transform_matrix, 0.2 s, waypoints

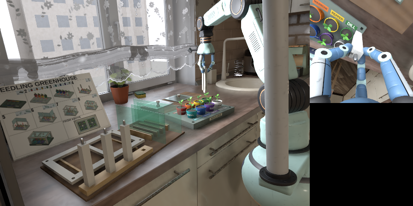R 462 -248 219, 0 -1 -100, -1 -100 1, 14, tips 0 -29 147, 7 4 147, -7 4 147. Base. Camera -236 773 397, 72 -63 -28, -67 -74 -7
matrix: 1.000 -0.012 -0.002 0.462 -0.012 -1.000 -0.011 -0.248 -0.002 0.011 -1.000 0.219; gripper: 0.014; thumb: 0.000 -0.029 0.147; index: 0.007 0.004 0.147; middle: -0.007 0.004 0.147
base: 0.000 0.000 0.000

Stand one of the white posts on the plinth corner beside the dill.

matrix: 0.997 -0.081 -0.008 0.464 -0.082 -0.997 -0.018 -0.261 -0.007 0.018 -1.000 0.179; gripper: 0.000; thumb: 0.000 -0.015 0.142; index: 0.004 -0.005 0.144; middle: -0.004 -0.006 0.143
